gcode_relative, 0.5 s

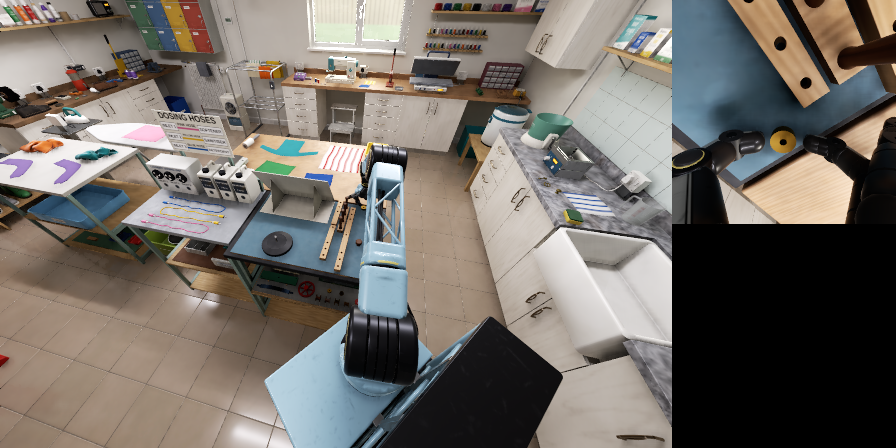R 697 -587 16, 0 0 -100, 100 0 0, 46, tips 0 -35 158, 30 125 157, 0 34 160, -30 125 157. Base. Camera 4 154 947, 54 -41 -73, -61 -79 0

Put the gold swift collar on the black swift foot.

G91 G1 X-0.2 Y-1.3 Z-1.4 A0.0 B0.0 C0.0 S38.6
M100 (thumb) 0.0 3.6 -0.8
M100 (middle) 0.0 -4.8 -0.1
